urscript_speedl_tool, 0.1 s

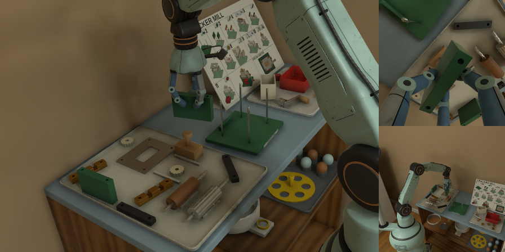R -41 529 1012, 0 100 -1, -39 0 -92, 25, tips 0 -15 150, 18 14 149, -18 15 149. Base. Camera 713, -5 52 86, 100 9 0

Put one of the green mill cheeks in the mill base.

speedl(in_tool([0.166, -0.187, -0.087, 0.01, 0.00, 0.35]), a=5)
rq_move(237)
set_thumb([0.000, 0.000, 0.000])
set_index([0.000, 0.000, 0.000])
set_middle([0.000, 0.000, 0.000])
set_base([0.000, 0.000, 0.00])
